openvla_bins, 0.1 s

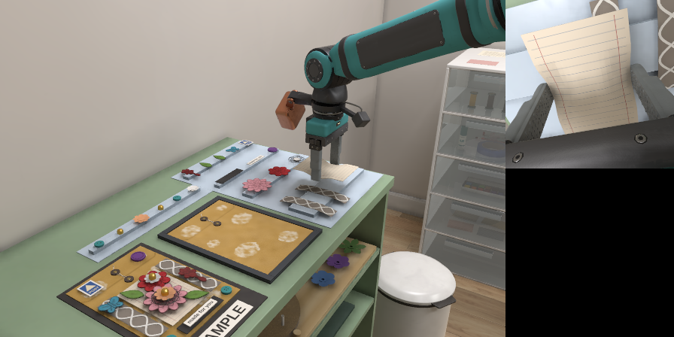R 162 -2 1062, 2 91 42, -56 36 -74, 81. Camera 494, -2 -91 -42

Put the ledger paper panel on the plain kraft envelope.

117 134 117 128 128 128 187
